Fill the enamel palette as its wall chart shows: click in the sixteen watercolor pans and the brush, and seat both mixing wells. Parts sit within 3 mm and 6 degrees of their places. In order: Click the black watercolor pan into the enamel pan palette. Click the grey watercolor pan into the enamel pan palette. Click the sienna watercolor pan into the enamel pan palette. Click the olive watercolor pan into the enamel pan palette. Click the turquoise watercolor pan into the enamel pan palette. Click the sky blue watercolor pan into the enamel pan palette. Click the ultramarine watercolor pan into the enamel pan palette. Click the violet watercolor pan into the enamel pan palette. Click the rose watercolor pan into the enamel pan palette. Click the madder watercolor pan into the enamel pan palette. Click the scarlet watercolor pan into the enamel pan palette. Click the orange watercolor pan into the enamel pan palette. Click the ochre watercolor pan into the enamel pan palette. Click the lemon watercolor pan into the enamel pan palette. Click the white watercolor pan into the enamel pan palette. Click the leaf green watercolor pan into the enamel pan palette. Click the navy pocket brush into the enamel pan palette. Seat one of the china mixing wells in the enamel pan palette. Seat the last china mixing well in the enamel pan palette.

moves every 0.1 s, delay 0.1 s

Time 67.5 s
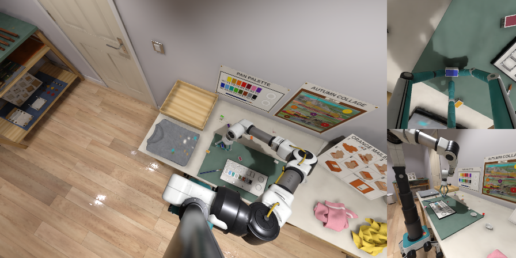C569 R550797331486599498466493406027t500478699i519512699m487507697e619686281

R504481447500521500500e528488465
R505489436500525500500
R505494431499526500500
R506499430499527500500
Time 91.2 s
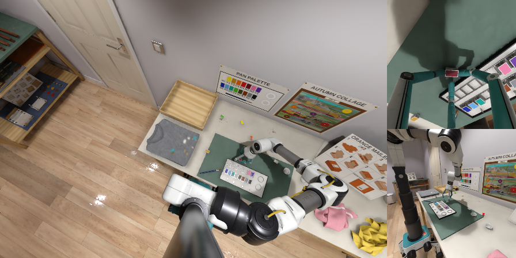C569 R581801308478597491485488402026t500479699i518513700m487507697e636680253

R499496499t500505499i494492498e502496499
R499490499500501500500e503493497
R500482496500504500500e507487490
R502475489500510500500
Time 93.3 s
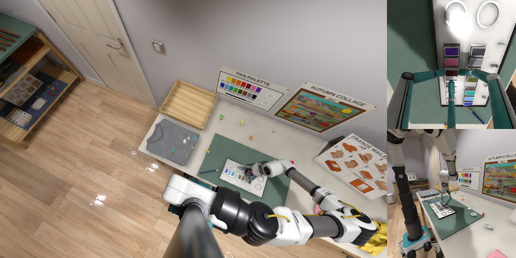C569 R589798287479597510420488441026t500479699i519512700m488507697e642671223

R498503500t500501500i499498500
R498502500t500499500i501500500
Rt500499500i501501500m499501500
R499498499t500498500i502501500m498501500
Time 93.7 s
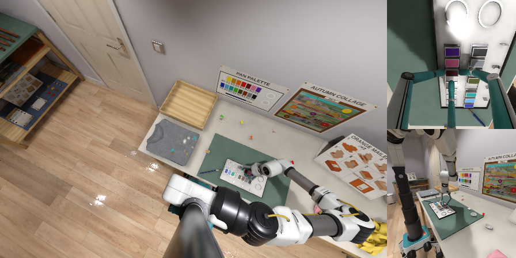C569 R589799287479597510420489441028t500477700i520513700m487507697e642672223

R499492499t500498500i502501500m497502500
R499488499t500498500
R501489498500500499500i501500500m495503501
R502493497499500498500t500504500i497497499m499501502
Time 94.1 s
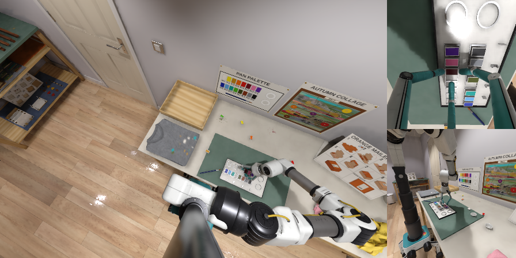C569 R589796287479597510420489441034t500475700i522514700m484509698e642670222

R502498497498501496500t500509500i491494499m504497502e501496504
R500500499497501494500t500512500i489493500m508495501
R498504500497501494500t500512500i490494500m509495500
R498507501497500494500t500506500i496497500m505498500
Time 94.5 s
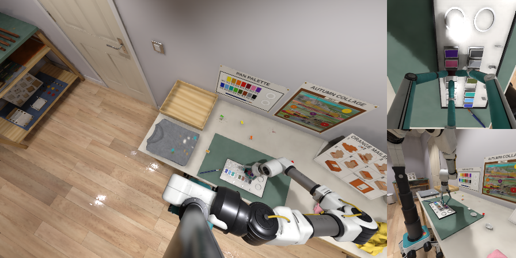C569 R590797287484599507419492442012t500488700i512507700m490506700e643670225

R498510499t500502499i498498499m502499499
R499511498499500498500t500505498i493495497m507496497
R499511498
Ri494495499
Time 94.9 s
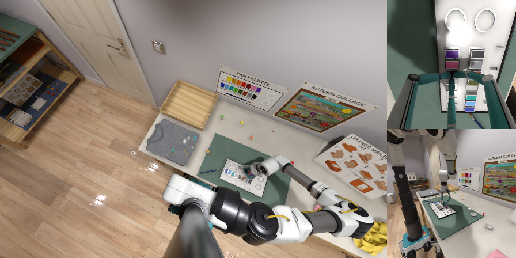C569 R591798287488599506419494442002t500492698i506505697m495503698e643671228

hold
hold
R497500497
R497493497
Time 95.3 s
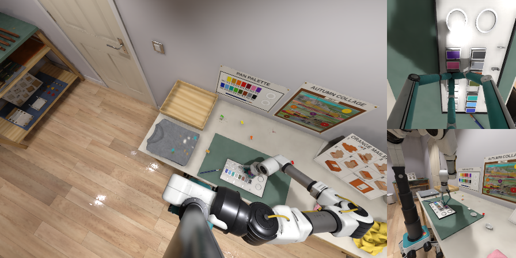C569 R592798288488599506419494442000t500493697i505504697m495503698e643671228

R499489498499498501500t500500501i500499500m501500500
R504485500500495501500t500496501i503502501m497502501
R516483502501487501500t500488501i510506501m489506501
R529483504501478502500t500495501i505502501m494503501
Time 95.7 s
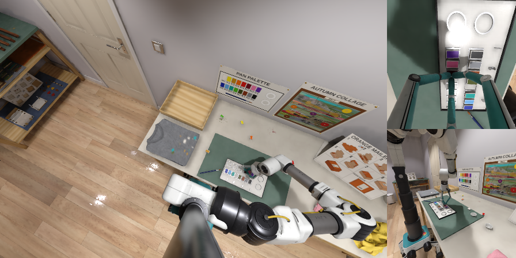C569 R593794287487599505422493437009t500488699i509506699m491505699e643669225

R544486506501469503500t500494501i507504501m493504501
R552490508500462504500t500492500i508505500m492505500
R558492510500458504500t500487500i512507500m488507500
R560494510500456505500i509505500m491505500
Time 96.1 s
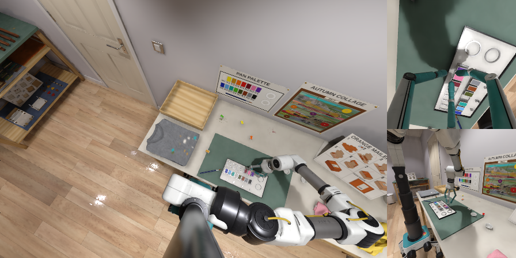C569 R609791289482598499453490412034t500476699i520512699m480511699e643666222

R560495510499456504500
R561495511499456504500e500502522
R560496511498456504500
R561497512498455504500
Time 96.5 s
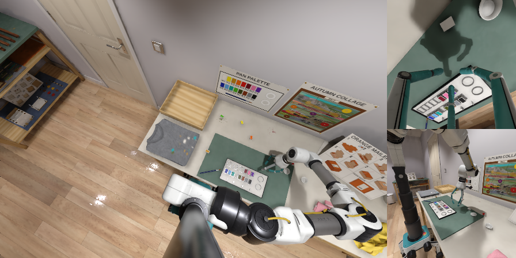C569 R629790292480597488502488401044t500472700i524514699m476514699e643667228

R560499511497455503500
R560500512497455502500
R560501512497456501500
R560501512497456501500
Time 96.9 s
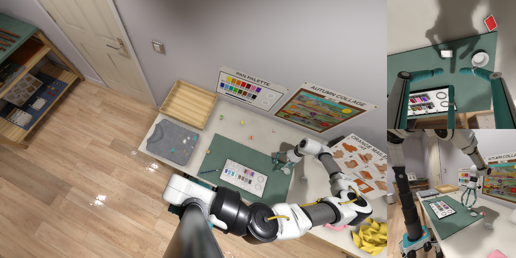C569 R648790295484596477545486412044t500472700i524514699m476514699e642669237

R559502512496456501500
R557503512496457500500
R549508510496463499500
R538512508497471499500
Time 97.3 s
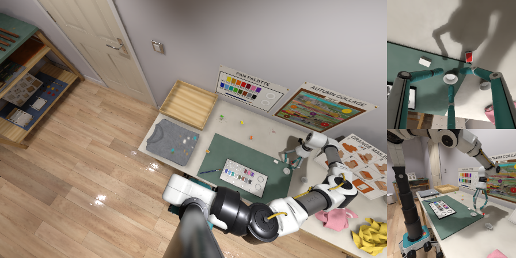C569 R671792299498594467585484449044t500472700i524514699m476514699e637675254

R524514504498481499500
R512512502500489499500
R504508500
hold
